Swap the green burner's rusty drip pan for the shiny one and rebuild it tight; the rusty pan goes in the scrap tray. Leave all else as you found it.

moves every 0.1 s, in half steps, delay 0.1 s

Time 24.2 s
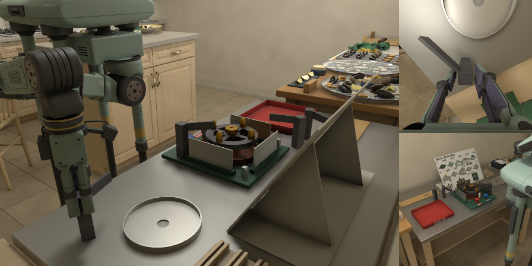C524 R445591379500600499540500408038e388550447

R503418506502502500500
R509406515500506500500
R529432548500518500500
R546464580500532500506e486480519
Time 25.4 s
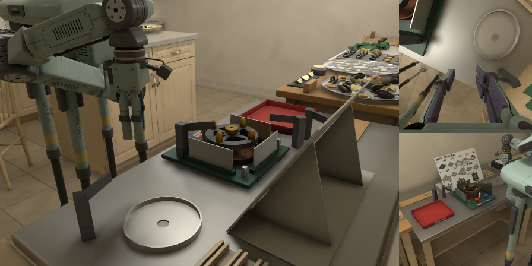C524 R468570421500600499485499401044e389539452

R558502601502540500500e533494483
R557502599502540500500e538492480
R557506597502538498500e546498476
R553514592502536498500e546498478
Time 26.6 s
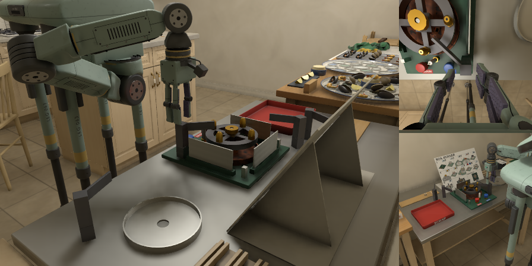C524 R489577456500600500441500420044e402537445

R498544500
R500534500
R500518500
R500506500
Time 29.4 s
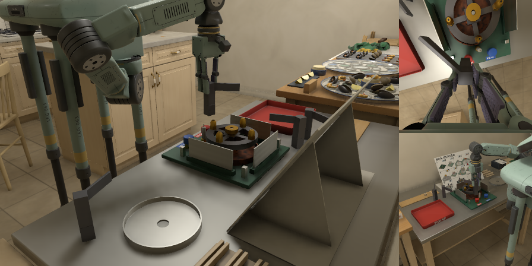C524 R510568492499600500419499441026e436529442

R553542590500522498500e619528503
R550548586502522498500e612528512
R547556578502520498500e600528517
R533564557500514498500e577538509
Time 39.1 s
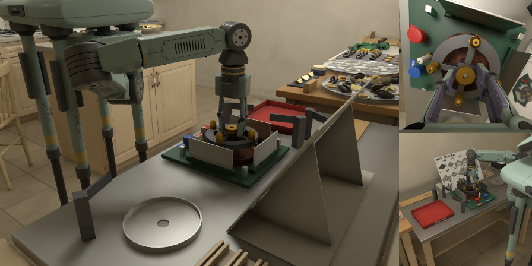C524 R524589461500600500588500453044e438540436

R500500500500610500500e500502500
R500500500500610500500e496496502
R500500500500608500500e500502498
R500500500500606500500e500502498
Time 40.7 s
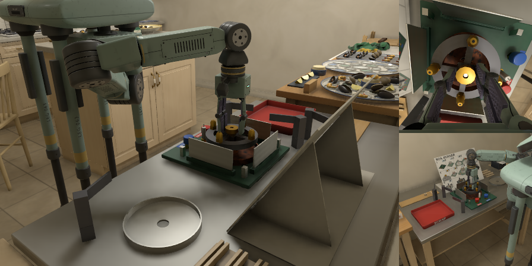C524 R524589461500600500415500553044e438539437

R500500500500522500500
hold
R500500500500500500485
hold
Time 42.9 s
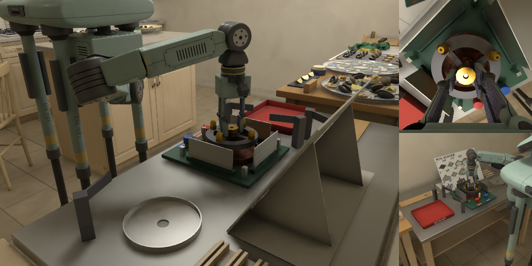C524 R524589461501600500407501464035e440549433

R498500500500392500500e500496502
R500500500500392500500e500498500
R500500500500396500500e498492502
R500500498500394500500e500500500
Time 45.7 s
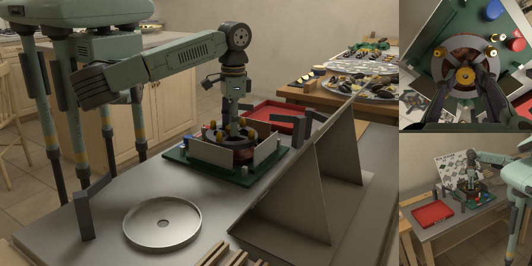C524 R524588461500600500486500599041e442551432

R500500498500508500500
R500500500500546500500
R500500500500586500500
R500498500500602500500e485456513
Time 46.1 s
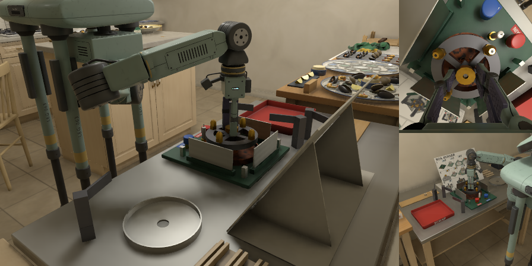C524 R524588461500600500493500600044e441550433

R500498500500606500500
R500500500500610500500
R500500500500610500500e493482507
R500500500500606500500
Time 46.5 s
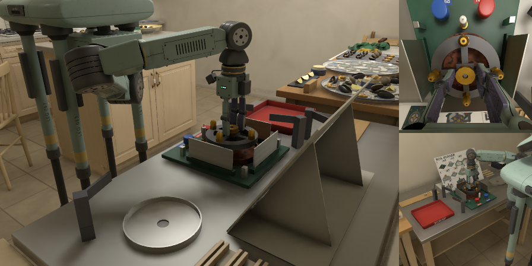C524 R524588461500600500571501571043e439541436

R500500500500606500500e498502500
R500500500500608498500e498506498
R500500500500606498500e500508496
R500500498500610500500e498498500
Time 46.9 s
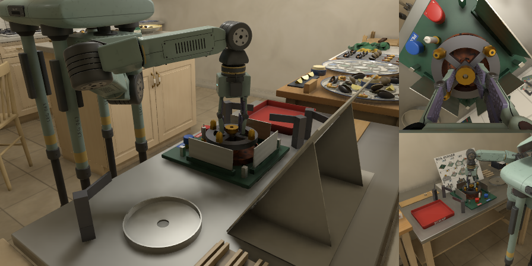C524 R524588461500600500600500500044e438540436

R500500500500608500500e500502500
R500500500500606500500e498496502
R500500500500606500500e498498500
R500500500500608500500e500506496
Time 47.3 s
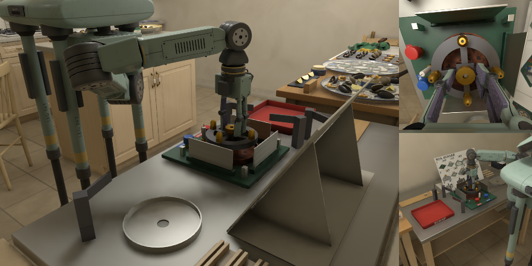C524 R524588461500600500569500427043e438540436

R500500500500608500500e500504498
R500500500500608500500e500502500
R500500500500608500500e498496502
R500500500500608500500e498498500
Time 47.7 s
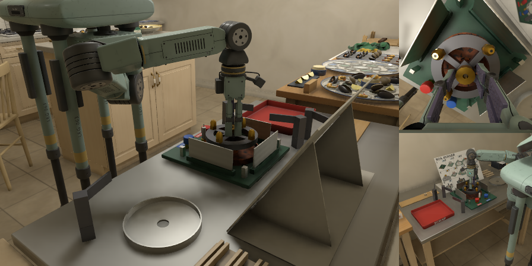C524 R524588461500600500495500400043e438540436

R500500500500606500500e498498500
R500500500500608500500e502506498
R500500500500606500500e498496502
R500500500500608500500e500500500
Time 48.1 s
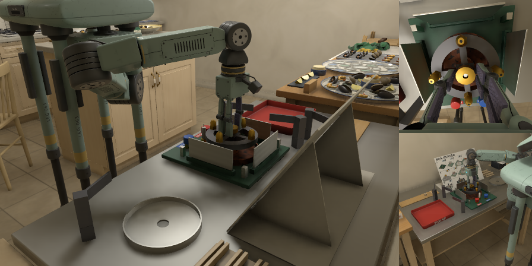C524 R524588461500600500425500434043e438540436

R500500500500610500500e498502498
R500500500500608500500e502506498
R500500500500606500500e500496502
R500500500500608500500e502500500
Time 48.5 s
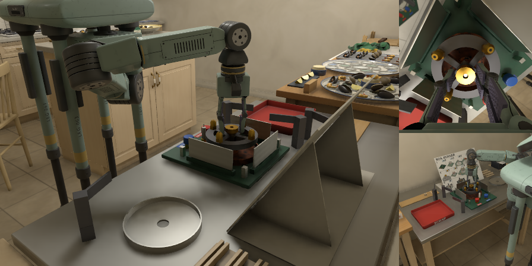C524 R524588461500600500400500508044e438540436

R500500500500600500500
R500500500500564500500e499488506
hold
hold
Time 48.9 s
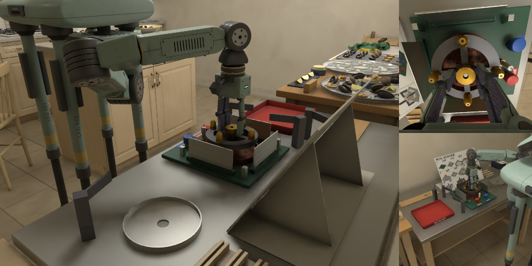C524 R524588461500600500425500566044e437538437

R500500500500500500485
hold
hold
hold
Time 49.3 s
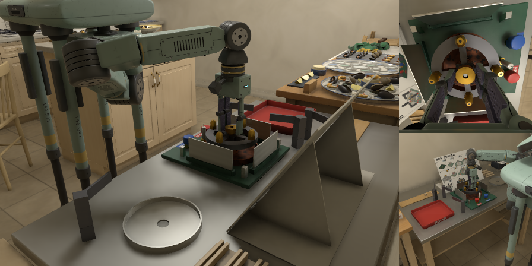C524 R524588461500600500428500569037e437538437

hold
hold
R500500502500500500490
R500500502
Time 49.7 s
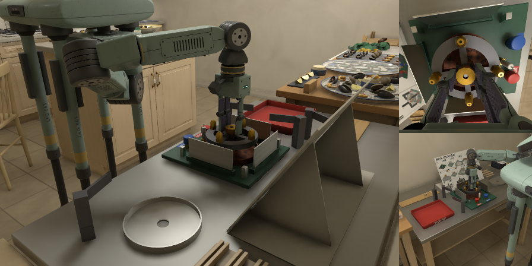C524 R524588461500600500428500569036e437538437

hold
hold
hold
hold
R500500502500454500500
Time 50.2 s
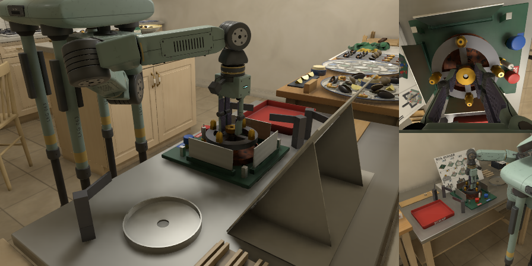C524 R524588461500600499428501569035e437538437

R500500502500410500500
R500500502500394500500
R500500502500392502500
R500500502500392502500
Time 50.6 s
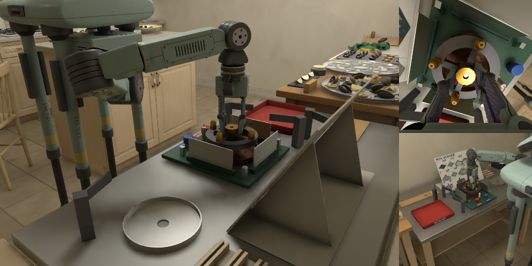C524 R524588461501600500401501515035e439544435

R498500502500392502500e505518493
R498500502500392500500e502506498
R498500502500390500500e498494502
R498500502500392502500e500500500
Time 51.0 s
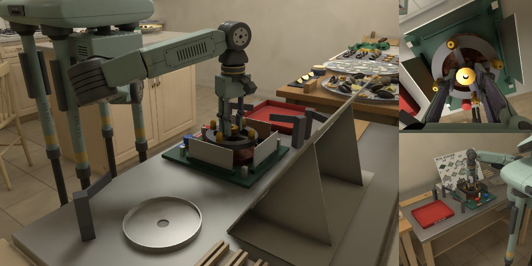C524 R524588461501600500420500439035e440548433

R498500500500392502500e500500500
R498500500500390502500e504508498
R498500500500392502500e500498500
R498500500500390500500e500502500
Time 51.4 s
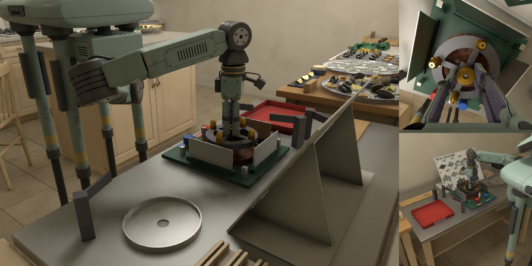C524 R524588461500600500488500401035e441549433

R498500498500392500500e496494502
R498500498500390502500e502502500
R498500498500390500500e498494502
R500500498500392500500e502502500
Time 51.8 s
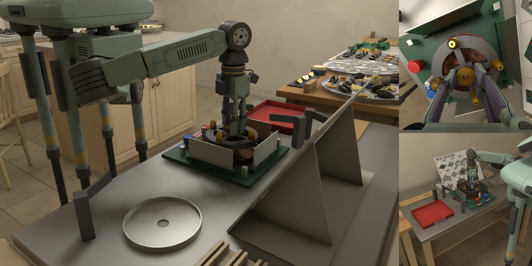C524 R524588461500600500563500422035e441548433

R500500498500392500500e500494502
R500500498500392500500
R500500498500392500500e502500500
R500500498500392500500e502496502
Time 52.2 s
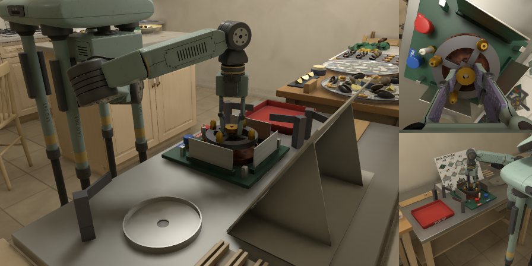C524 R524588461500600500600500492035e441549433

R502500498498392500500e500494502
R502500498498394500500e502500500
R502500498500392500500e500494502
R502500500500392500500e498498500
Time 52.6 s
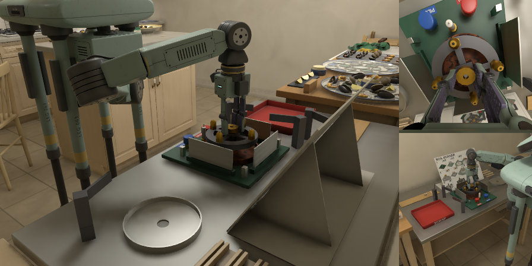C524 R524588461500600500575500566035e441548433

R502500500500392500500
R502500500500394500500e506510497
R502500500500402500500e500500500
R502500500500436500500
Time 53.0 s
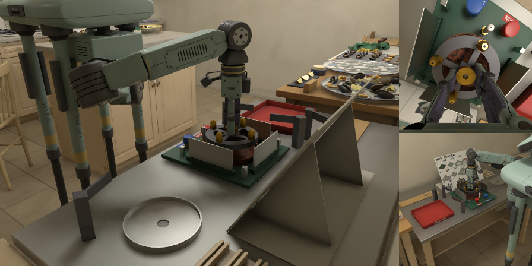C524 R524588461500600500506500600035e441550433

R502500502500476500500
hold
hold
R502500502500500500510
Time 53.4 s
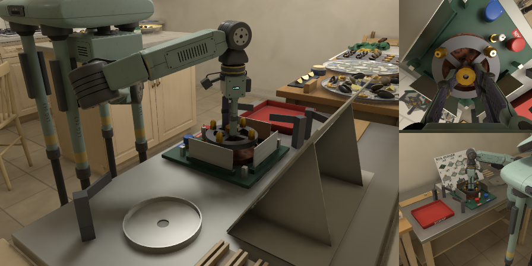C524 R524588461500600500487500599035e441550433

R502500502500500500508
hold
hold
R500500500500508500500
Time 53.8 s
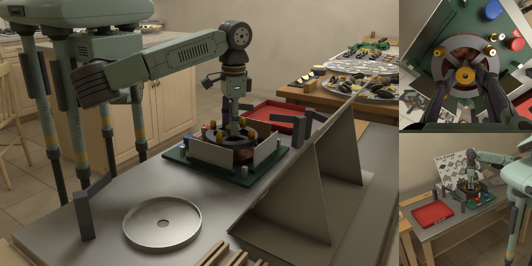C524 R524588461500600500487500599043e442550433

R500500500500546500500
R500500500500586500500
R498500498500604500500e483454516
R500500498500606500500
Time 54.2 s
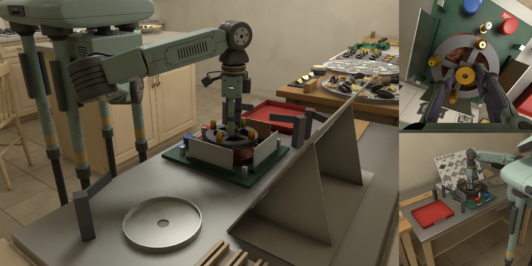C524 R524588461500600500529500596043e441547434

R500498500500608498500
R500500502500606498500e494488505
R498500500500608500500e502508496
R500500500500608500500e502506498
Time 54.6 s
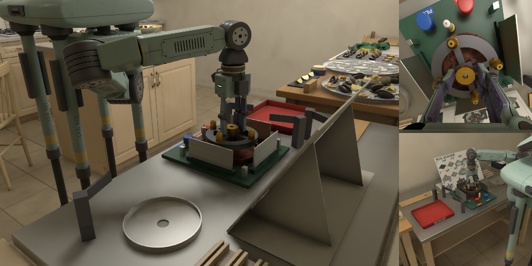C524 R524588461500600500589500546043e438539437

R500500500500610500500e500502500
R500500500500608500500e498496502
R500500500500606500500e500498500
R500500500500608500500e498498500
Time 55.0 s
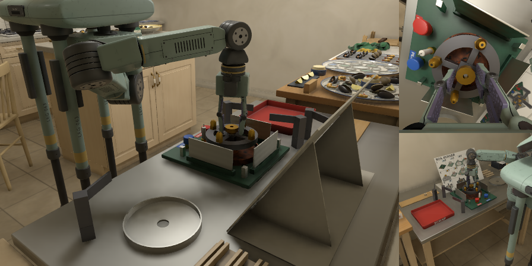C524 R524588461500600500595500468043e438540436

R500500500500610500500e502506498
R500500500500608500500e498496502
R500500500500610500500e500504498
R500500500500610500500e500502498
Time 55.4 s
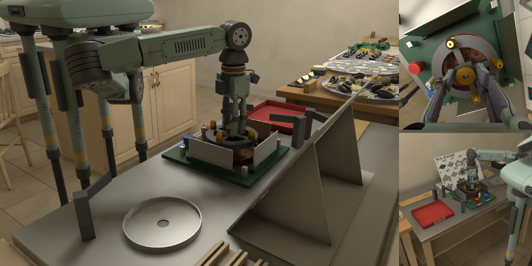C524 R524588461500600500543500410043e438540437

R500500500500608500500e500506498
R500500500500606500500e498496502
R500500500500608500500e498500500
R500500500500608500500e498494502
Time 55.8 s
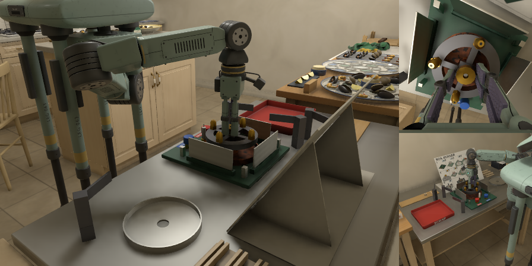C524 R524588461500600500465500406043e438540436

R500500500500610500500e500500500
R500500500500608500500e502506498
R500500500500608500500e500502500
R500500500500608500500e500500500
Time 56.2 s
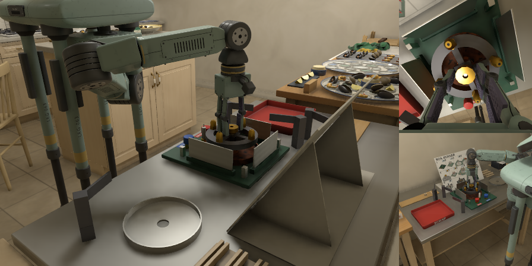C524 R524588461500600500408500461043e438540436

R500500500500608500500e500496502
R500500500500608500500e504506498
R500500500500608500500e500496502
R500500500500600500500
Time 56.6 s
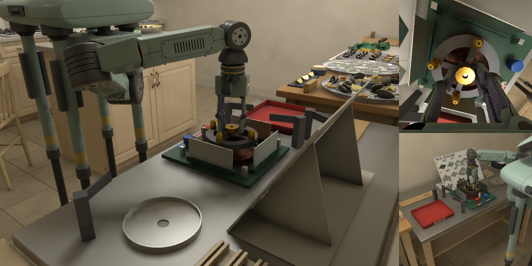C524 R524588461500600500408500539043e438540436

R500500500500566500500
hold
hold
R500500500500500500485
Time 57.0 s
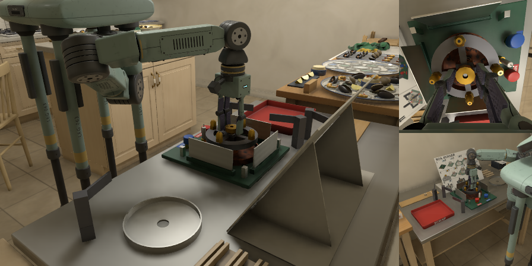C524 R524588461500600500430500571043e437536438

hold
hold
hold
hold
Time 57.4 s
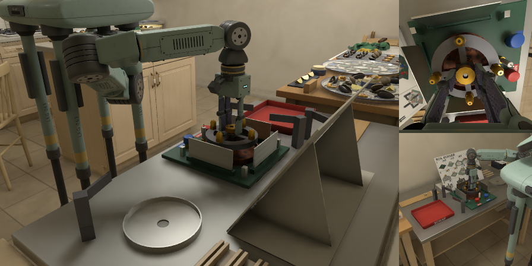C524 R524588461500600500430500571036e437536438

hold
R500500500500498500492
hold
hold
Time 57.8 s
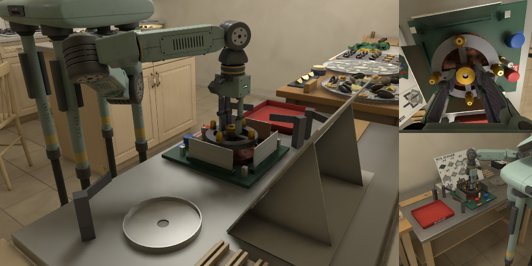C524 R524588461501600500429500571035e437536438

hold
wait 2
R500500500500456500500
R500500500500412500500e512542481
R500500500500394500500
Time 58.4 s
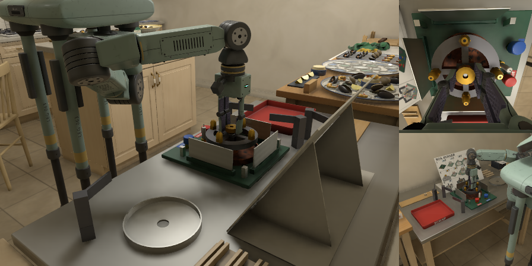C524 R524588461500600500415500553035e437538437

R500500500500394500500
R500500500500392500500
R500500500500392500500e509524493
R500500500500392500500e506510497
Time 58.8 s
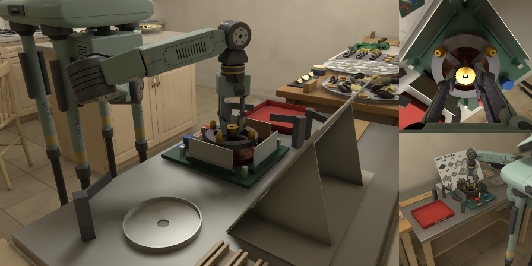C524 R524588461500600500403500477035e440547434

R500500500500392500500e500498500
R500500500500394500500e500498500
R500500500500392500500e500496502
R500500500500390500500e500500500
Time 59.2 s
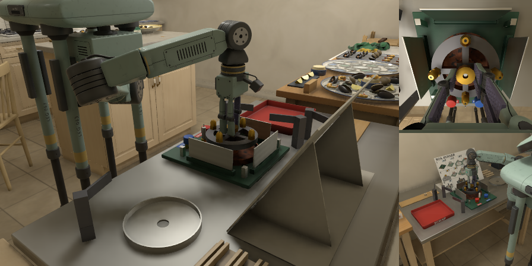C524 R524588461500600500449500414035e440548433

R500500500500392500500e500498500
R500500500500390500500e500500500
R500500500500394500500e498496502
R500500500500394500500e500500500
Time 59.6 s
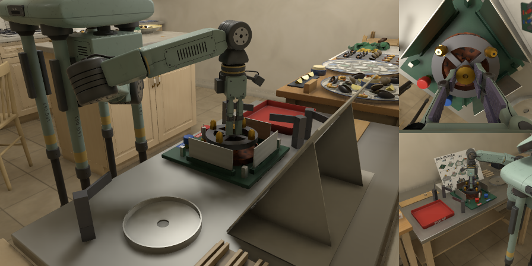C524 R524588461500600500527500404035e441548433

R500500500500392500500e504508498
R500500500500390500500e502502500
R500500500500390500500e500500500
R500500500500394500500e498496500
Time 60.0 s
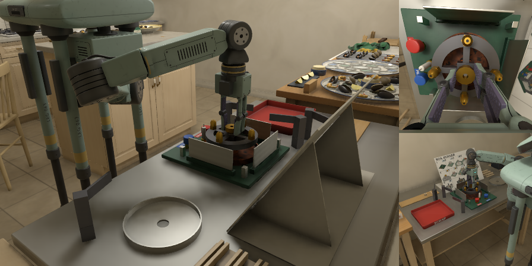C524 R524588461500600500588500452035e441548433

R500500500500392500500e500504498
R500500500500394500500e498498500
R500500500500392500500e500500500
R500500500500392500500e498496502
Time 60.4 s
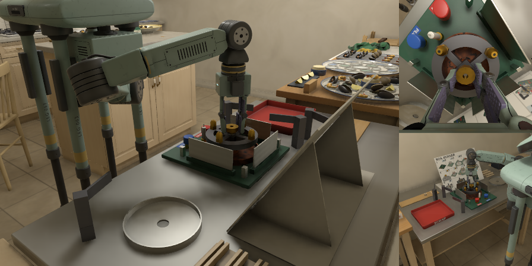C524 R524588461500600500595500530035e441548433

R500500500500392500500e500500500
R500500500500394500500e498498500
R500500500500390500500
R500500500500394500500e509526493
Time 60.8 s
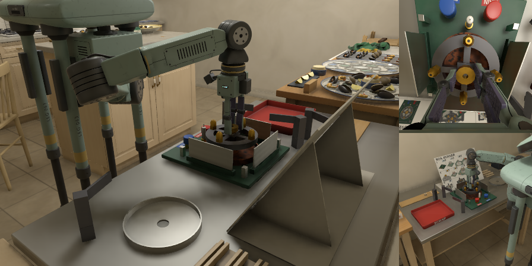C524 R524588461500600500545500589035e441548433

R500500500500398500500e508518495
R500500500500438500500
R500500500500476500500
hold
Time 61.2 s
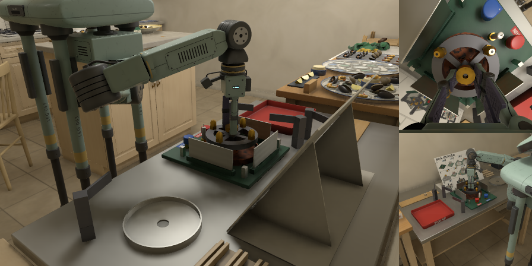C524 R524588461500600500489500599035e442552432

hold
R500500500500502500510
R500500500500502500508
hold
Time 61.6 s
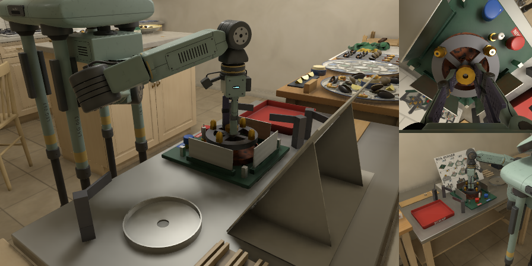C524 R524588461500600500489500599037e442552432

hold
R500500500500506500500
R500500500500544500500e493478507
R500500500500586500500
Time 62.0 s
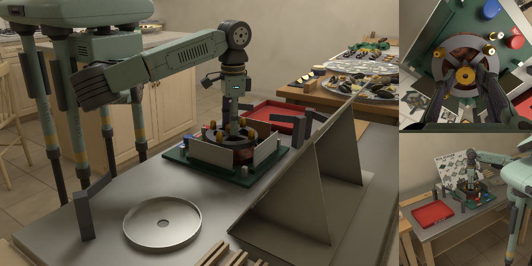C524 R524588461500600500494500600043e442552432

R500500500500604500500
R500500500500606500500
R498500500500606500500e486454517
R500498500500608500500e489470511
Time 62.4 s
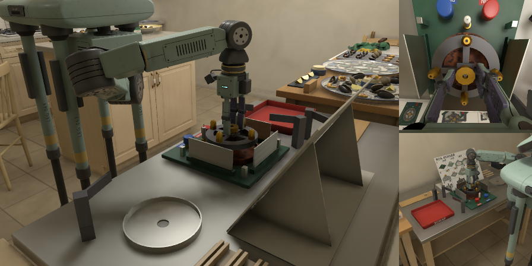C524 R524588461500600499565501576043e439544435

R500498500502608500500e494488505
R500502500502608500500e500508496
R500500500500608500500e498498500
R500500500498608500500e500502500
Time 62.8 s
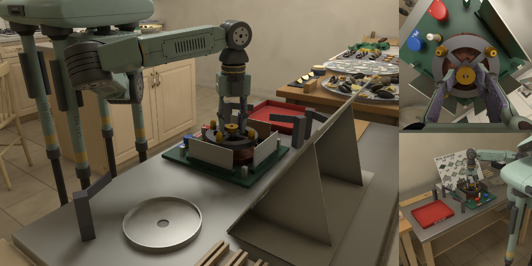C524 R524588461500600501600500505043e438540436

R500500500498608500500e500502500
R500500500500608500500e500506498
R500500500500606500500e496496500
R500500500500608498500e498500500
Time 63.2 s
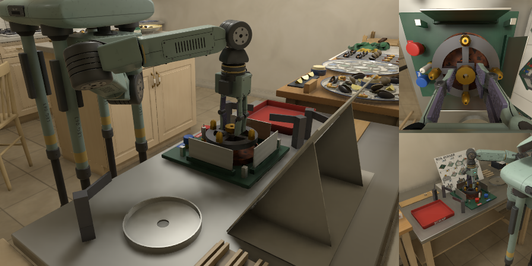C524 R524588461499600500573501432043e438540436

R500500500500608500500e500506496
R500500500500608500500e500502498
R500500500500610500500e500500500
R500500500500606500500e498496502
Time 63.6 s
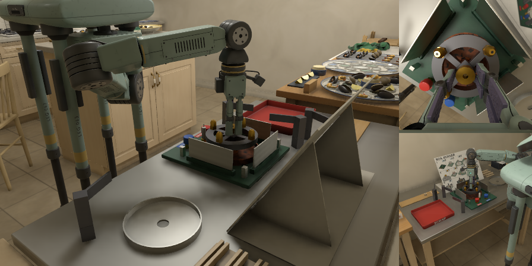C524 R524588461500600500502500400043e438540436

R500500500500610500500e498498502
R500500500500608500500e498496502
R500500500500606500500e502506498
R500500500500608500500e502496502
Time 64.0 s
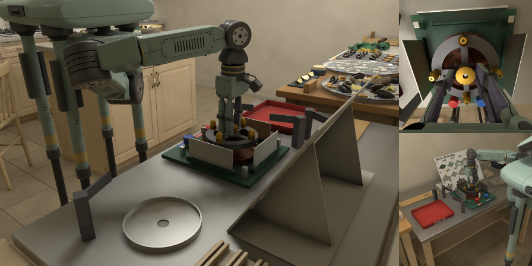C524 R524588461500600500429500430043e438539437

R500500500500608500500e500500500
R500500500500608500500e500500500
R500500500500608500500e502504498
R500500500500610500500e500496502
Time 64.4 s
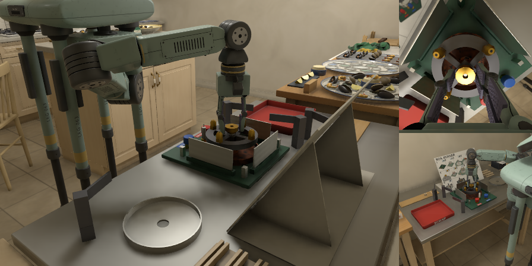C524 R524588461500600500400500503043e438540436

R500500500500608500500e500500500
R500500500500600500500
R500500500500564500500
hold
